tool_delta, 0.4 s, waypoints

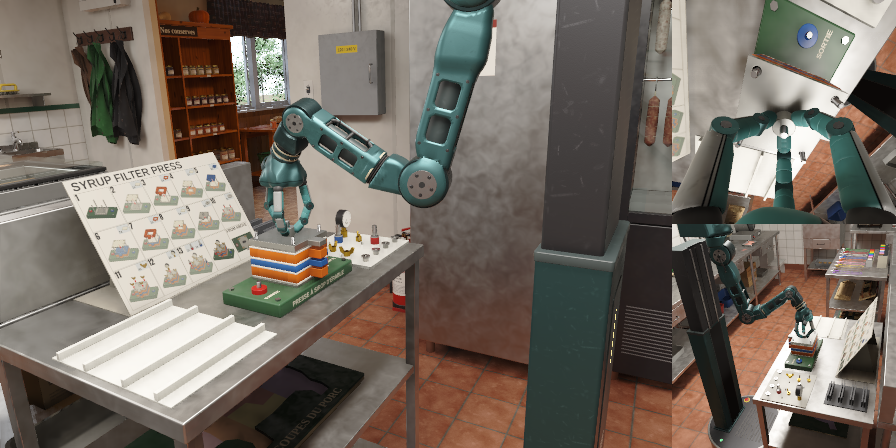R -117 305 1069, 1 100 0, 75 -1 -66, 21, tips 0 -18 152, 16 9 152, -16 9 151. Base. Camera 435, -1 27 96, 100 4 0

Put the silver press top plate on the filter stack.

R500501502500500500479t500516491i482488488m519489488
